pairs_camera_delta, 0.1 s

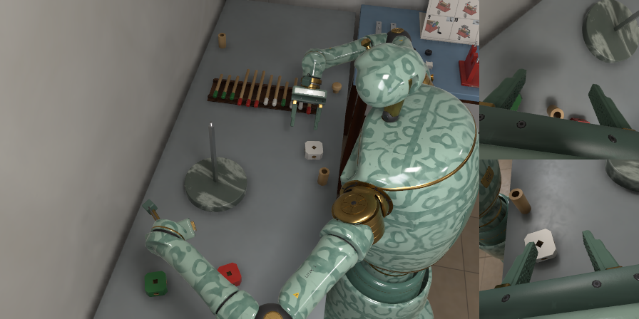R 213 -115 1559, -15 99 5, -99 -16 6, 66. L -173 191 1230, -7 8 99, 93 -35 9, 91. Base. Camera 1232, -1 -63 -77

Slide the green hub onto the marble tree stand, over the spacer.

R: position x=+15 y=+41 z=-19 rotation rx=-1.0 ry=-5.3 rz=-9.2 | L: position x=-18 y=+57 z=-1 rotation rx=+5.5 ry=-1.0 rz=+5.5 | base forward=+0 left=+0 turn_left=+0.0
